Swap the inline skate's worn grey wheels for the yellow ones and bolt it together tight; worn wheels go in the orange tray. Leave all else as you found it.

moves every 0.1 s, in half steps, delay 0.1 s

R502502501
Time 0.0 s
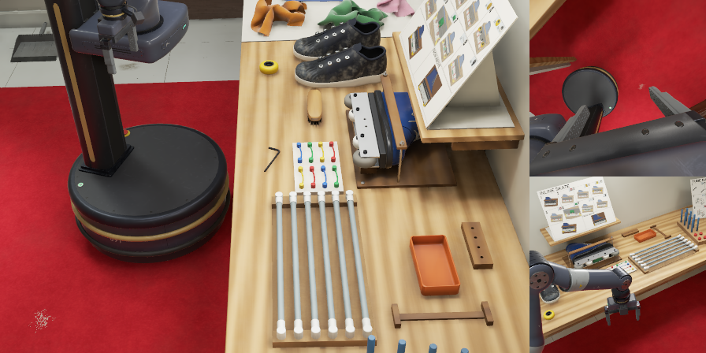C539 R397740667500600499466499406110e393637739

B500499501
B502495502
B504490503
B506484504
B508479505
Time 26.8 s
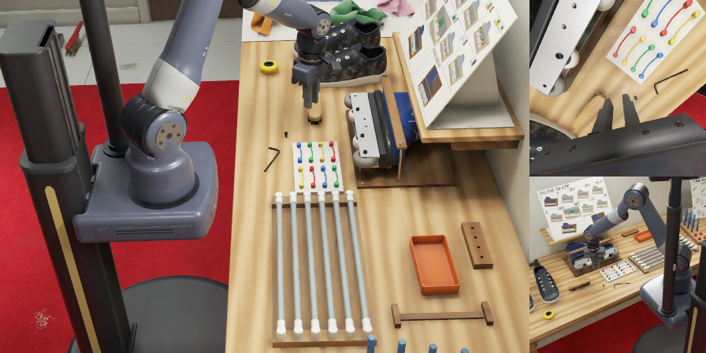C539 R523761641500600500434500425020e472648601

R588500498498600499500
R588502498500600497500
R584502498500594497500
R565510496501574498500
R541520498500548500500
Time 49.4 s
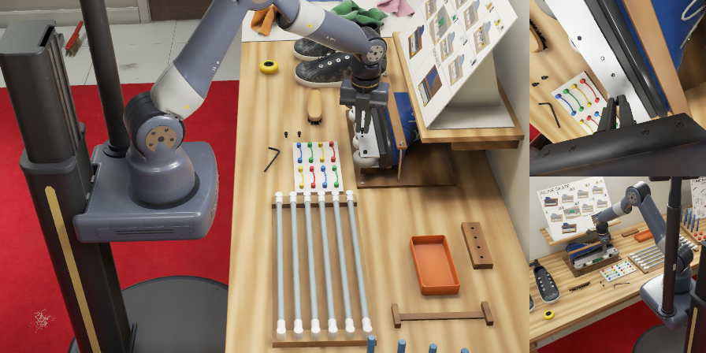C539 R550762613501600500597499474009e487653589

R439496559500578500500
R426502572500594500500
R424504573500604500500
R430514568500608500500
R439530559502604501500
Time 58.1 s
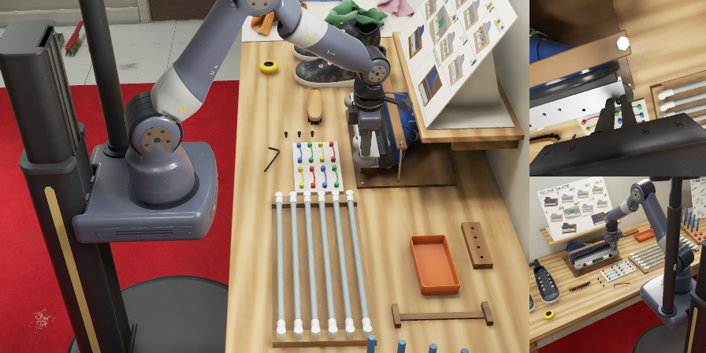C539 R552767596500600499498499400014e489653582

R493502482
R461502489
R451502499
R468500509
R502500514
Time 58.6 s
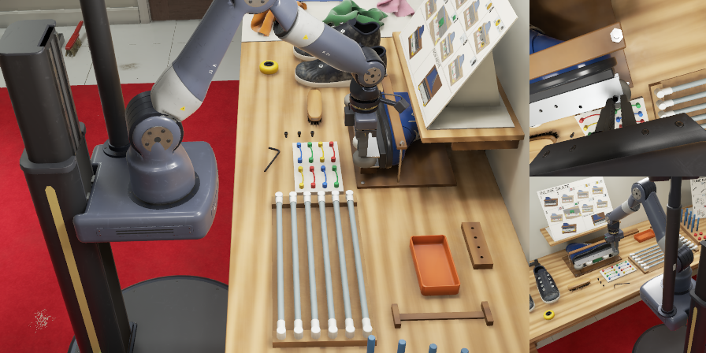C539 R547767595501600500499500400013e487651581

R536502509
R544502498
R524502488
R493500482
R461500489
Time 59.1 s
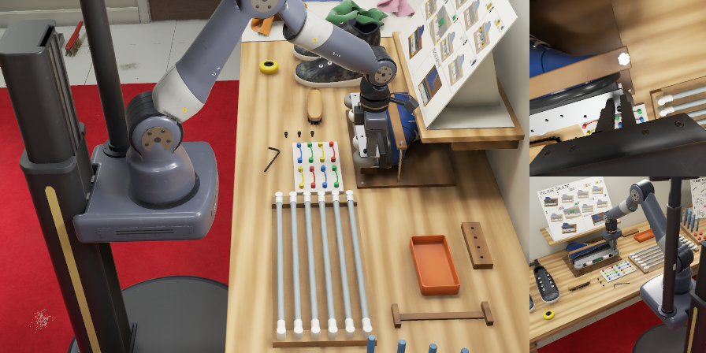C539 R553767595500600499499499400013e490654582

R451500499
R468500509
R504502515
R536502509
R544502498
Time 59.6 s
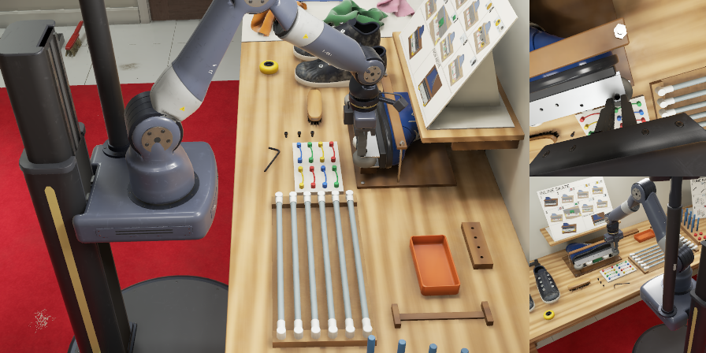C539 R549766596500600499499499400014e487651582

R524502485
R498500486
R480500497
R475502504
R486500502
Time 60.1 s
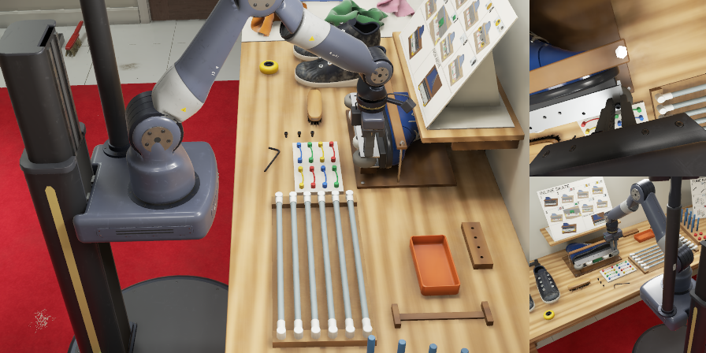C539 R551767595501600500499500400013e489653581

R497500500500500500487
hold
R498502499
hold
R498502499502472501500
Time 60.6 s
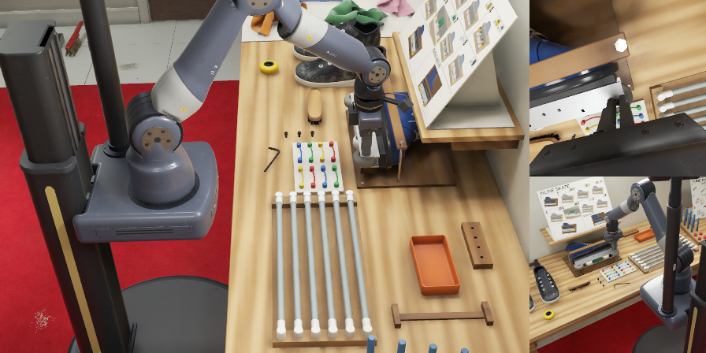C539 R550766595501600500499500400009e489652582

R498502499502424501500
R498502499501394498500
R498500499501384498500
R498498499500380500500
R500498497498382499500
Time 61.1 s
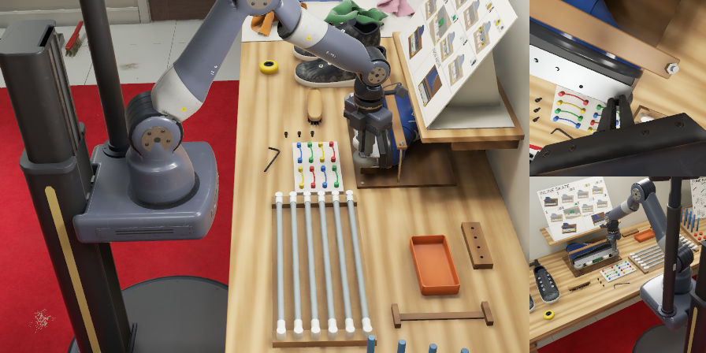C539 R550766596500600501572500430009e488652581

R500498497498408499500
R500500497500456500500
hold
hold
R498500499
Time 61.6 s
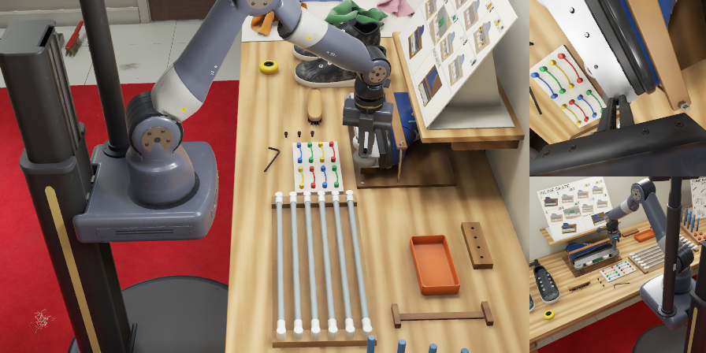C539 R550766595500600500597500477009e488652581

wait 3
R498498499
R498494499
R498490499
R498488499
R496480505500504500500
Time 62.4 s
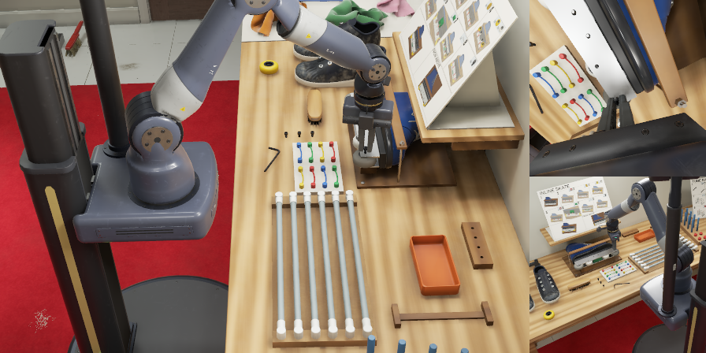C539 R550764595500600500597500476009e488652581

R491474516500512500500
R479482542500534500500
R469494569500558500500
R462500584500572500500
R459502589500576500500
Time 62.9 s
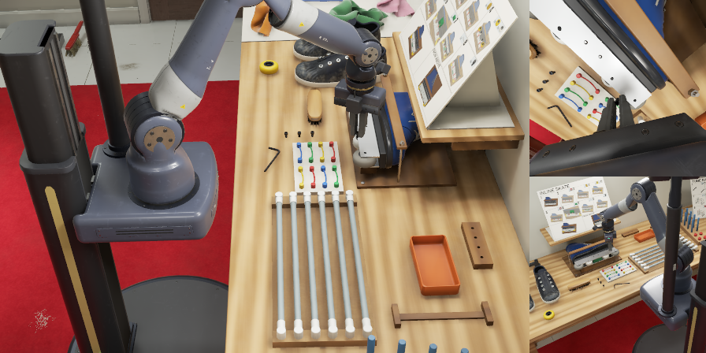C539 R545760607500600500585499447009e483649585

R456504592500580500500
R458506591500584500500
R461520586503590500500
R463536580503590500500
R470558565500562500500
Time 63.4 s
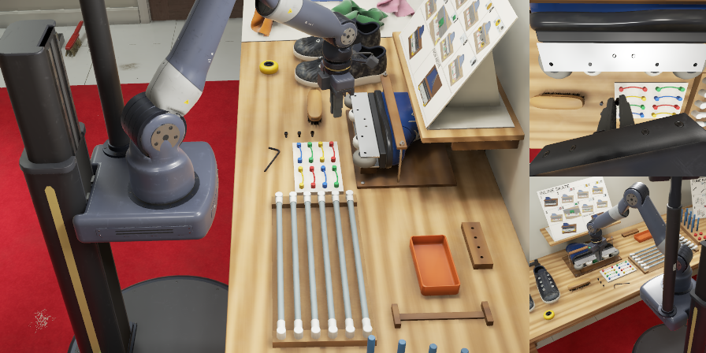C539 R534763632501600500521500402009e479650597

R477576548500530500500
R487580528
R493570512
R498552503
R498532499
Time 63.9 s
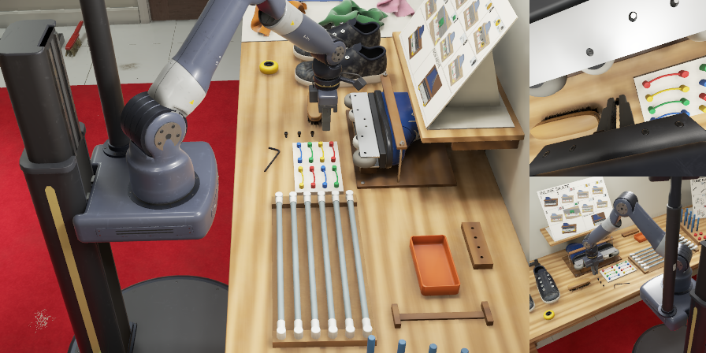C539 R530782641500600500499500400009e485660608

R500518497
R500510497
R498506499
R498504499500502500511
hold
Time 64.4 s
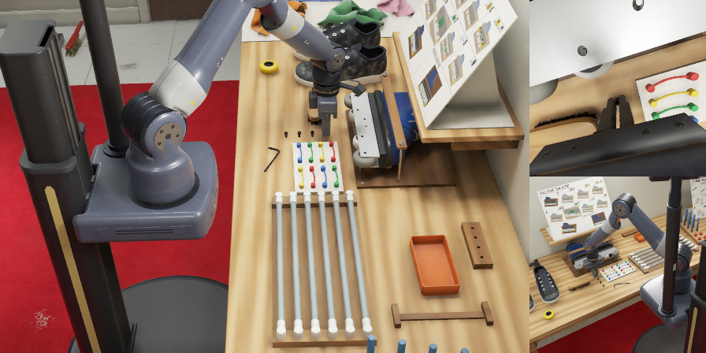C539 R530785641500600500499500400010e486662609

hold
hold
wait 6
R498488499
R498470499
R499448494
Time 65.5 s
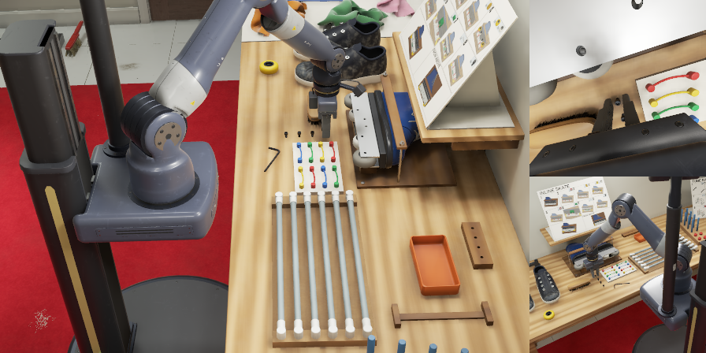C539 R530784641500600500499500400020e486662609

R502432491
R506420482
R513414470500494500530
R519422454500472500500
R524438441500446500500
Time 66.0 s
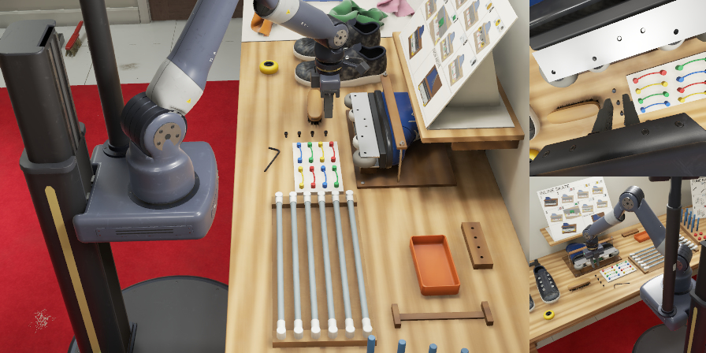C539 R532765638501600500501500400024e479652601

R530456425500424500500
R534470418500412500500
R538484411500410500500
R538494409500414500500
R538500409500418500500
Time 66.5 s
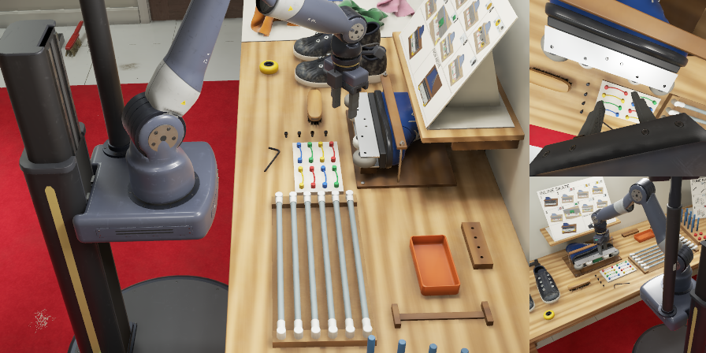C539 R541753617501600500565500424050e478647589

R538502409498418499500
R537514413498416499500
R534530421500418500500
R522548444500448500500
R511558468
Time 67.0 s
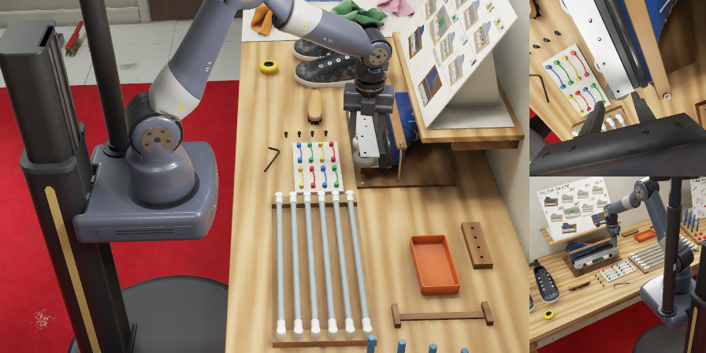C539 R551756594500600500600500491050e484649579

R505552486
R500534497
R497518500
R497510500
R499506502
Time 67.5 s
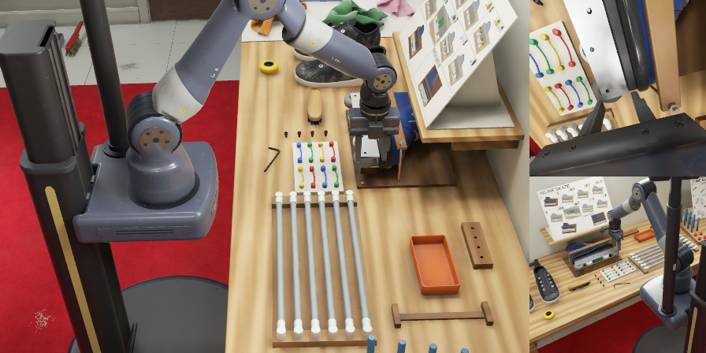C539 R553767590500600500600500499050e490653579

R499502504
hold
R497500500500500500483
hold
hold
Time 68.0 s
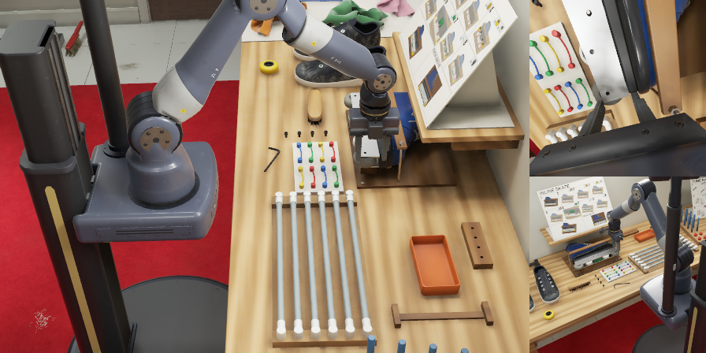C539 R553768590500600500600500499048e491654579

hold
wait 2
R498498499498500499500
R498496499
R498492499497500500500
R498488499496500499500
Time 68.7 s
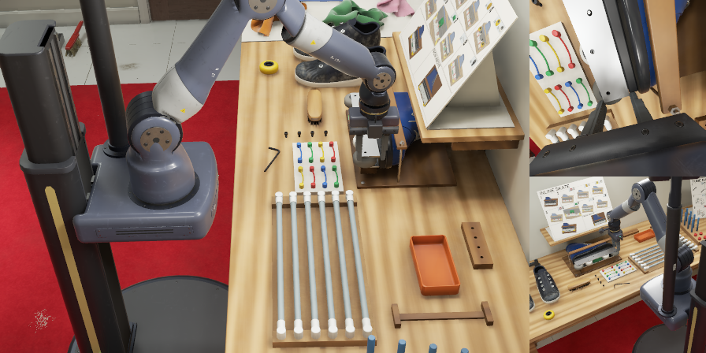C539 R553767590501600499600499499045e490653579

R500488500496500499500
R500486500496500499500
R498488499496500499500
R496488499496500499500
R490492500497502500500
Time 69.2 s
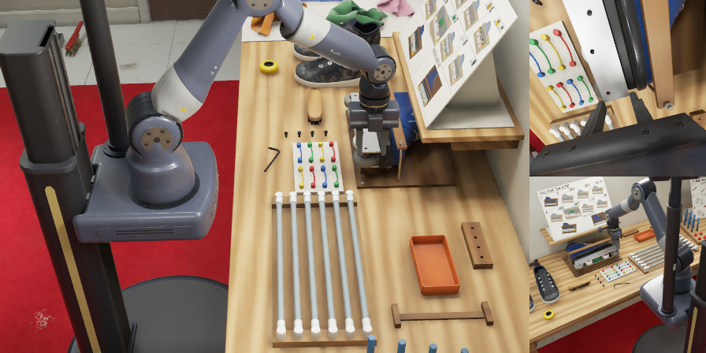C539 R553764590501600494600499499045e489652580

R487498500499504502500
R486502499502504501500
R487504498503504500500
R491508498503504500500
R497510498504502501500
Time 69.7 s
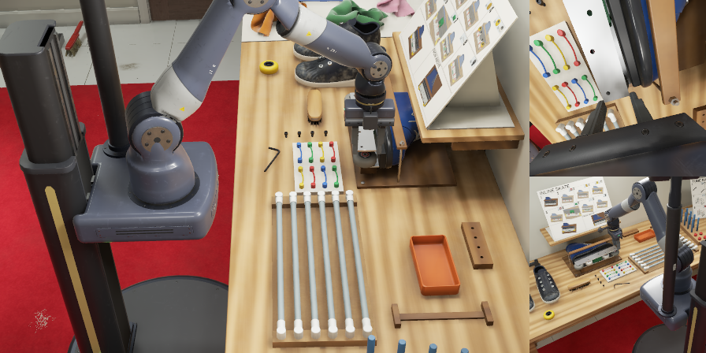C539 R550763591500600494600500495045e487651581

R500512497508500499500
R500510497510500497500
R498508499506500499500
R498506499503500500510
R498506499502500501508
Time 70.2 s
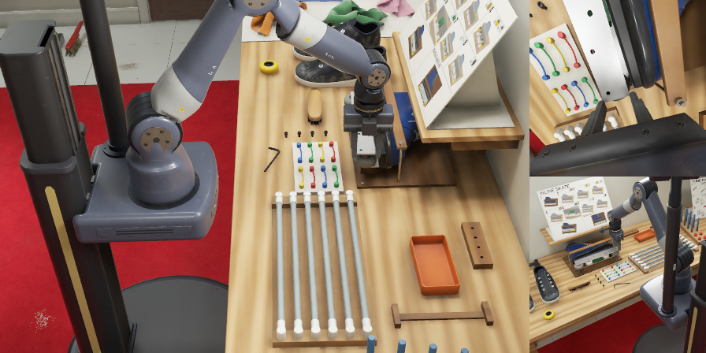C539 R550766590501600499600499495045e488651579

hold
hold
R497498500498500499506
R498484503
R498472513501500498500
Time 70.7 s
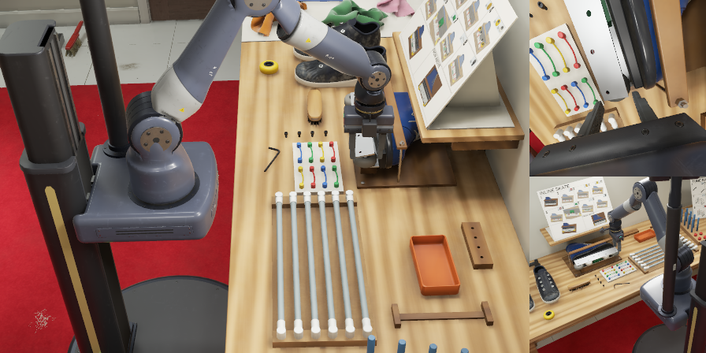C539 R550766591500600500600500495058e488651579

R499476544502500491500
R500492577499500484500
R498500596499500482500
R500502600500500483500
R500502594500500483500
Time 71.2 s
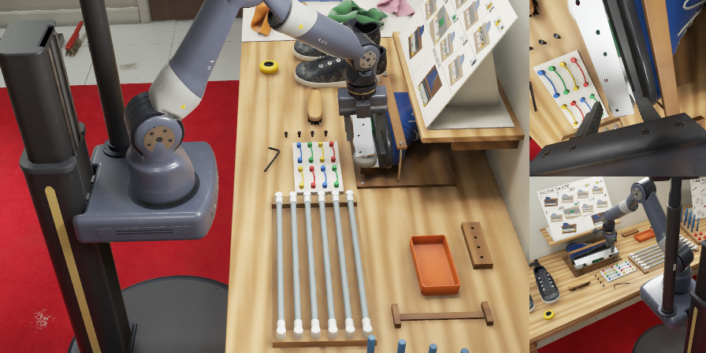C539 R550762606510599499599490495059e483649586

R500502587500500483500
R501508563501500488500
R503518540500500493500
R504524515501500496500
R505522504
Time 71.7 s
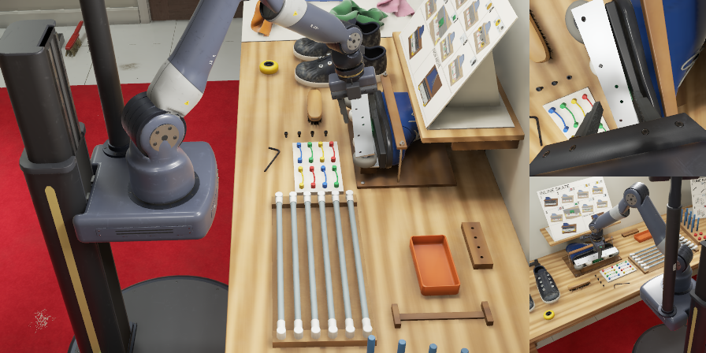C539 R551764626522597499597478495059e482652596

R502516497
hold
R498500499
hold
hold
hold
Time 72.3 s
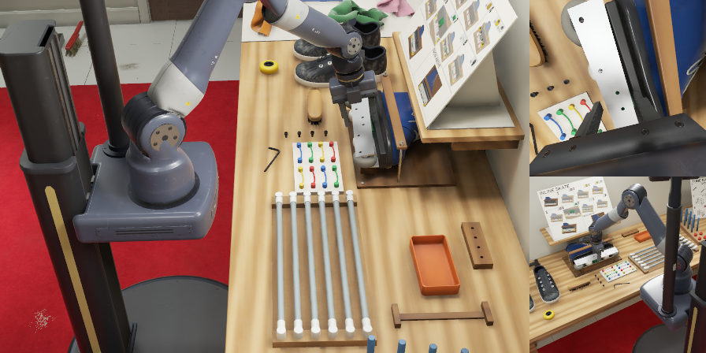C539 R551767627523597500597477495059e483653597

R500500497500500500475
hold
hold
R498502499
hold
hold
